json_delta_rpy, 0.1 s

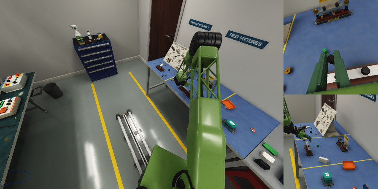R 1006 112 111, 68 -48 -55, -58 -82 0, 15. Base. Camera 9 230 892, 58 29 -76, 45 -89 0

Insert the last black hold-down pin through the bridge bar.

{"arm": {"position": {"x": -6.0, "y": 4.7, "z": -3.2}, "grip": 0.00}}
